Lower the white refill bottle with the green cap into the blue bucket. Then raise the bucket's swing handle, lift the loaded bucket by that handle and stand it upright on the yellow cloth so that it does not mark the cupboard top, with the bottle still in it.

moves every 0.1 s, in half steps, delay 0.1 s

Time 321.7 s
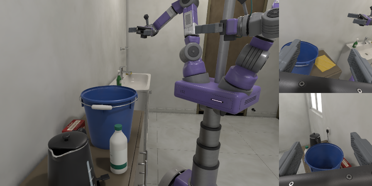C517 R495491549453507412412486546094e576446568 L558492441423507563563495578094e648446447

hold
L490510497499496497500
L474528492499490490500
L456546489498484483500
L441560483498478478500
L433570480498474476500
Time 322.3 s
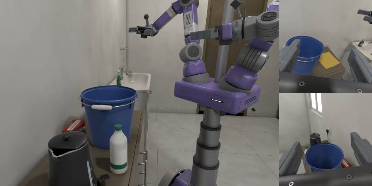C517 R495491549453507412412486546094e576446568 L550501438418516554554490584094e645447444

L429574478497472473500
L432574478495472472500
L432574478497472473500
L432572478497472473500
L432572478497472473500
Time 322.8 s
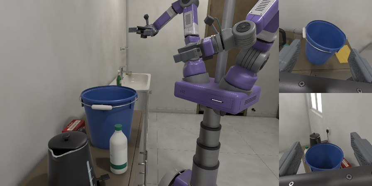C517 R495491549453507412412486546094e576446568 L533518433413536535531482593094e637448438

L434572479494472474500
L435574477494472474500
L435574477497472473500
L435572477497472473500
L437572478496472475500
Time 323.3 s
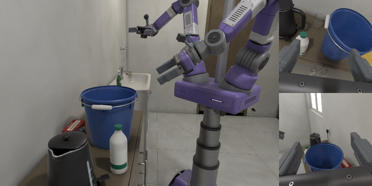C517 R495491549453507412412486546094e576446568 L516538427419557513503481598094e620453431

L438572479496472475500
L437570481497472473500
L437568478495472472500
L438570476494472474500
L437570478496472475500
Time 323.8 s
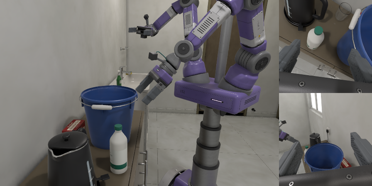C517 R495491549453507412412486546094e576446568 L498559421437577491472488595094e589464436

L438568479496472475500
L438566479496472475500
L447558484496476479500
L460546486497482485500
L474526492499490490500
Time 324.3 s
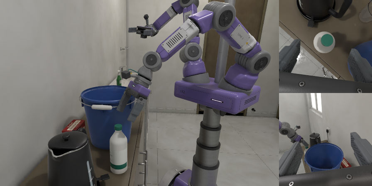C517 R495491549453507412412486546094e576446568 L483575417458588477451499587094e570482439

hold
hold
L500502500
L497522498
L492546498
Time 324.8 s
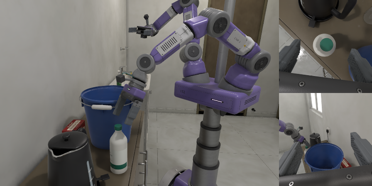C517 R495491549453507412412486546094e576446568 L482578416460588476449500586094e568486440

L490562494
L487570495499500502500
L489574496
L489572496
L490562494
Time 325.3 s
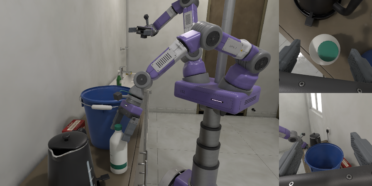C517 R495491549453507412412486546094e576446568 L479597415460588476449500586094e562500440

L493548496
L496526500
hold
L500500500
L500500500500500500460
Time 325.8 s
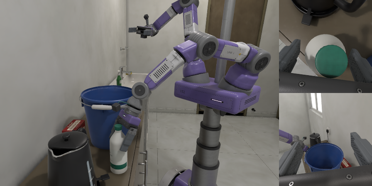C517 R495491549453507412412486546094e576446568 L478603415459588476449500586094e561506440

L500500500500500500460
L500500500500500500460
L500500500500500500460
L500500500500500500460
L500500500500500500490
L500500500500500500490
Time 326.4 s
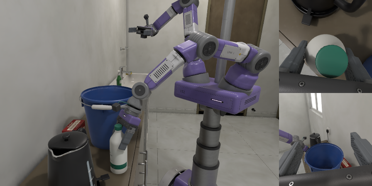C517 R495491549453507412412486546094e576446568 L478603414459588476449500586069e561506440

L500500500500500500490
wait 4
L500480500
L500458500
L497426501
L500406500e519436504
L499392502e521432503
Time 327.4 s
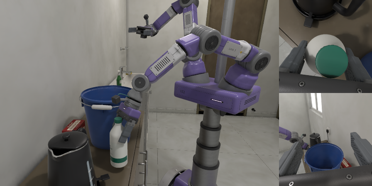C517 R495491548453507412412486546094e576446568 L478593414460588476449500586069e562501439

L499390502
L500390500
L500390500
L500388504
L497390510499502502500
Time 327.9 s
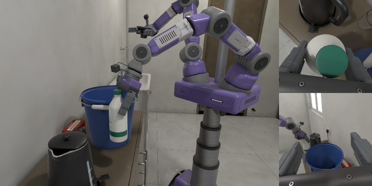C517 R495491548453507412412486546094e576446568 L478564415460588476449500586069e569485439

L495392520499504502500
L494396531500508500500
L489402549500512500500
L485416563499516502500
L482432581499520502500e499480534
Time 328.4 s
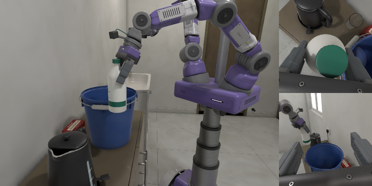C517 R495491548453507412412486546094e576446568 L476536425458588479457500590069e575474442

L480446592500524500500e495486536
L480462601500526500500e489494535
L478478605500528500500e488500534
L478492607500528500500
L477498609502528501500
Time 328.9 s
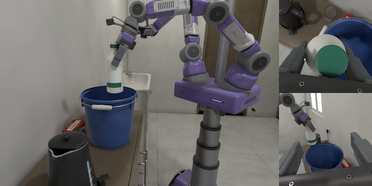C517 R495491549453507412412486546094e576446568 L470527449455588489477501597069e573472450

L477502609502528501500
L480504601500526500500
L484504581500520500500
L488502558499514502500
L495500529499508502500
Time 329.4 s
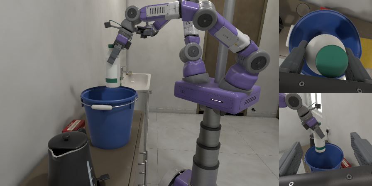C517 R495491549453507412412486546094e576446568 L465529475453588500500501600069e566477461

hold
hold
L501496498
L500500500
L496524500
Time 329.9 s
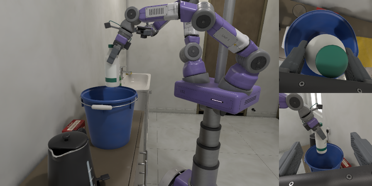C517 R495491549453507412412486546094e576446568 L465529476453588500502501600069e566478461

L489552499
L483582497
L478600499
L478608499501502498500e471556507
L480608498
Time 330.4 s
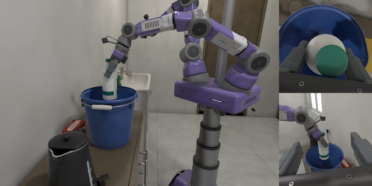C517 R495491549453507412412486546094e576446568 L460551476453588501502500600069e560488461

L485608498
L492610498
L498610499
L500610500
L502606501
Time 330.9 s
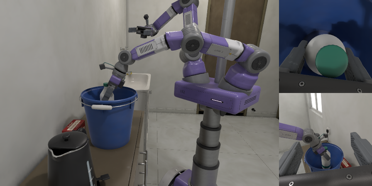C517 R495491549453507412412486546094e576446568 L457581476453588501502500600069e554505462

L503598499
L502574501
L500550500
L500532500
L502528501500500500525
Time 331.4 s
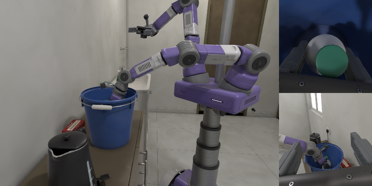C517 R495491549453507412412486546094e576446568 L457600476454589501502500600069e552518464

L500514500
hold
hold
hold
hold
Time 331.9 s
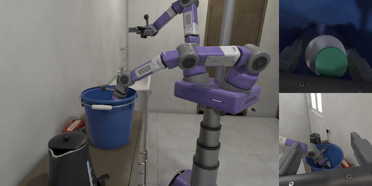C517 R495491549453507412412486546094e576446568 L457602476453588501502500600094e552520464

hold
hold
L507476499e501466498
L512448500e506436494
L516416500
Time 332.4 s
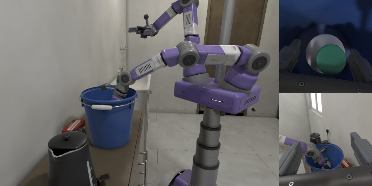C517 R495491549453507412412486546094e576446568 L458597476453588501502500600094e553513463

L521402500
L517392498
L514392499
L511390497502500501500
L509394492506500501500
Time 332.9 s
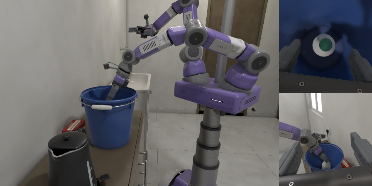C517 R495491549453507412412486546094e576446568 L463569476452588501502500600094e559491459

L508416470517498507500
L505442450528496511500
L500470438533496514500
L499486437535496515500
L499494437535498515500e533542397
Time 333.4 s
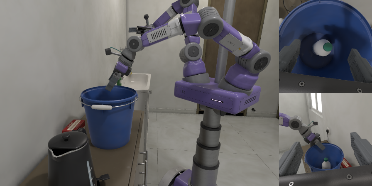C517 R495491548453507412412486546094e576446568 L464555465445581517501480598094e566485445

L499492437534498517500e535556398
L500492436534496517500e539570403
L499490437535496515500
L497492436535496515500
L499492440534496517500e533590441
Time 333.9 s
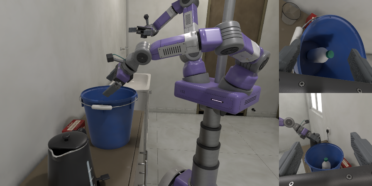C517 R495491548453507412412486546094e576446568 L464552447432561540503448585094e577504417

L501492450529498514500e528576458
L501494462520498509500e517552478
L498496483510498506500e508526491
hold
hold
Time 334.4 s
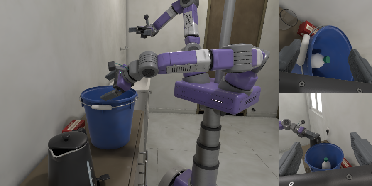C517 R495491548453507412412486546094e576446568 L464551438427549547506435576094e581516411

L500502500
hold
hold
L499524502
L499550502498502499500
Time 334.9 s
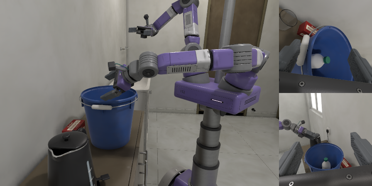C517 R495491549453507412412486546094e576446568 L464551438426549547506435576094e581516410

L499570502
L499572506
L502564522
L503550531
L503540539
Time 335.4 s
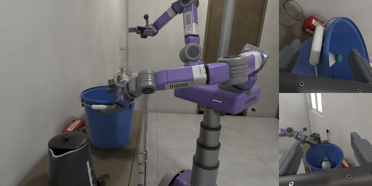C517 R495491548453507412412486546094e576446568 L464568441427549548507436577094e580526411

L504528537501500498500
L503496527
L501460510
L500442500
L499440497
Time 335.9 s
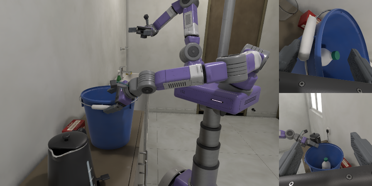C517 R495491549453507412412486546094e576446568 L464566448427550548506436576094e580523412

L500440500
L501438503
L501434514e502448504
L503432527e501442507
L504434537e501442510
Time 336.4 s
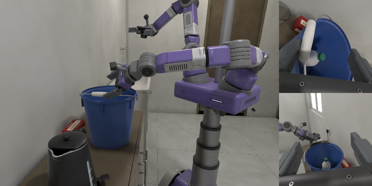C517 R495491548453507412412486546094e576446568 L464549450427550548506436576094e581510412

L503440543497500501500
L494454547492500502500
L484468548485500503500
L476482546477500503500
L473490544475500504500
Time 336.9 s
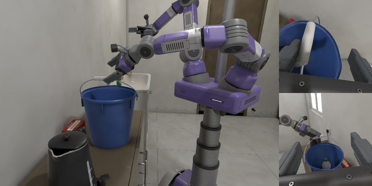C517 R495491548453507412412486546094e576446568 L463538461427552543507442581094e579498417

L472496542475500504500
L471498539475498504460
L471504543474498506460
L472504546474498506460
L476506542477500503460
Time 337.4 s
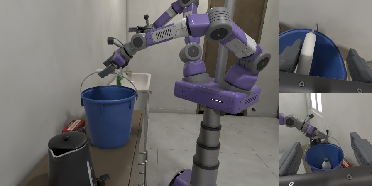C517 R495491548453507412412486546094e576446568 L455538472424558530508464593080e571487434

L480504535482500504460
L489506519490498501460
L496502507496498500460
L501500498498500499470
hold
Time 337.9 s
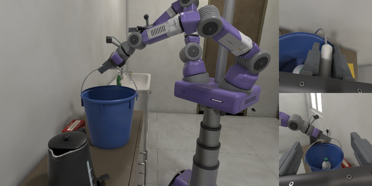C517 R495491549453507412412486546094e576446568 L452539479423560523508474596024e566484446

hold
hold
L501498498499500502500
Re506502506
Re516508516
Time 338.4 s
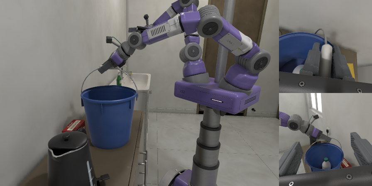C517 R495491549453507412412486546094e576446568 L452539478423560523508474596024e566484446

Re523512524
Re526514531
Re527516534
Re529520537
Re531524538
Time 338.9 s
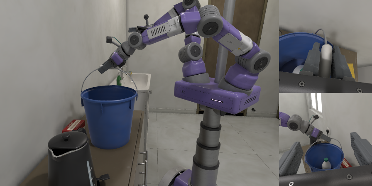C517 R495491549453507412412486546094e582449574 L452539478423560523508474596024e567484446

Re530526540
Re529528542 L500498500
R502500517e524528539 L500490500
R503500539e510520526 L500480500
R507500566 L501462507500500500500
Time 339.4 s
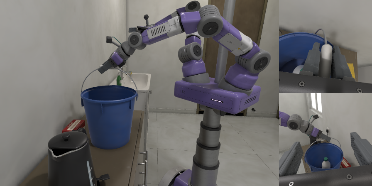C517 R495491551453507412412486546094e589456585 L452539478423560523508474596024e567484446

R510498584 L502448517
R511500591 L502442529
R511500591 L502448538500502500500
R508500576 L500462548
R506500554 L501482556
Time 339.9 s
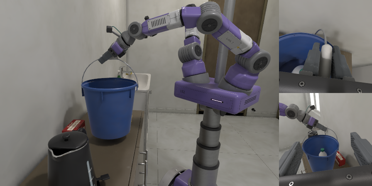C517 R497491573453507412412486546094e586459590 L451527485423560523509475596024e567480449

R502500529 L499492566500502500500e491492548
L499494575500504500500e488496553
L501494588
L501496595500502500500
L500496601500504500500
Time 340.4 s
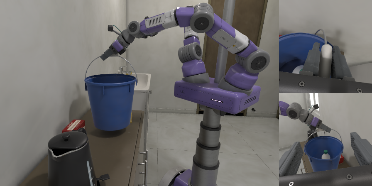C517 R497491578453507412412486546094e585461593 L451526508424560525511474596024e564479465

L498496600500504500500
L498494600500504500500
L501496599500504500500
L502496593
L500500585500502500500
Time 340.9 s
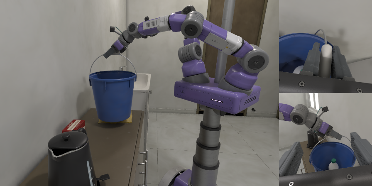C517 R497491578453507412412486546094e585461593 L450526532425560527514474596024e561485480

L500502573500504500500
L499504564
L498502552
L500502544
L500500532
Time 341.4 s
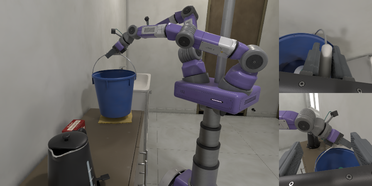C517 R497491578453507412412486546094e585461593 L449528550425560529516475595024e559497497

L502500524502502501500e508558555
L503500511e506540538
Le503514515
R503498499
hold
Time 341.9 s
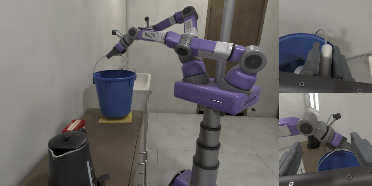C517 R497491578453507412412486546094e585462593 L449529554425559530517474595024e561509507

hold
hold
hold
hold
R503498499
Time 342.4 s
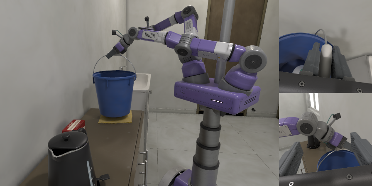C517 R497491578453507412412486546094e585462593 L449529554425559530517474595024e561509508

hold
hold
L502510501e492486482
L501522503e489488478
L501526498e489490475
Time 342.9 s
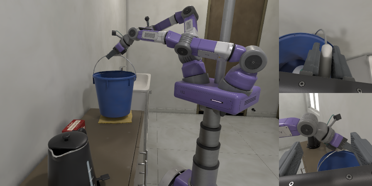C517 R497491579453507412412486546094e585462593 L449531554425559529517474595024e560508506

L503524499e490488476
L503520499499500497500e495492481
L504518498e498494487
L504510498
hold
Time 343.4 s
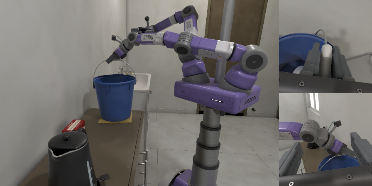C517 R497491578453507412412486546094e585461593 L449538554425560529517474595024e558507501

hold
hold
L500504500500500500521
hold
hold
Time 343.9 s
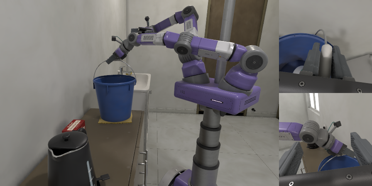C517 R498491578453507412412486546094e585462593 L449538554425560530517474595028e558507501

hold
hold
hold
L504498500500500500540
L516486495500500500540
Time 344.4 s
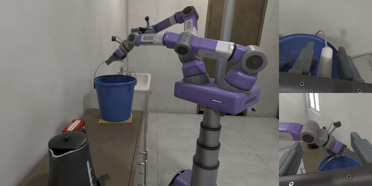C517 R498491578453507412412486546094e585462593 L449538554426560530517474595052e558507501

L527474488499500502535
L546458480
L566444473
L579432466
L581430466
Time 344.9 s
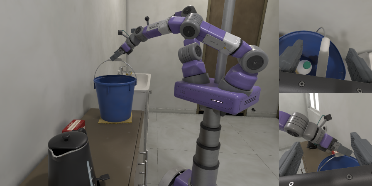C517 R498491578453507412412486546094e585462593 L461528550425559529517474595089e562486489

L571436471
L553450479
L532470488
L514488496
hold
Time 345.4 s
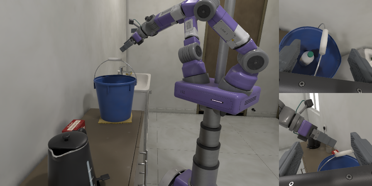C517 R498491578453507412412486546094e585462593 L475515544425559529517474595094e574466478

hold
hold
hold
hold
hold
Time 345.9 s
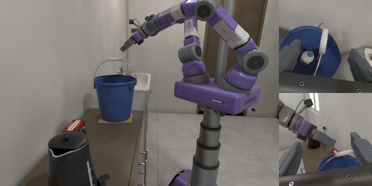C517 R498491578453507412412486546094e585462593 L475515544425560529517474595094e574466478

hold
hold
hold
hold
hold
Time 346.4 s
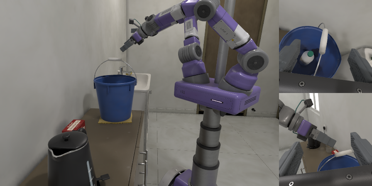C517 R498491578453507412412486546094e585462593 L475515544425560529517474595094e574466478

done
